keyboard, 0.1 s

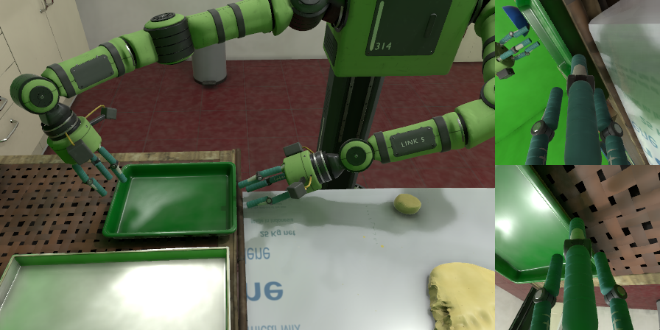R -293 558 572, 34 94 1, -94 34 -3, 43. L 6 568 551, -91 42 -3, 42 91 2, 39. Camera 611, 0 67 75, 100 0 0

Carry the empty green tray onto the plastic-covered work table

R> d2 f5 s1 L> a4 f3
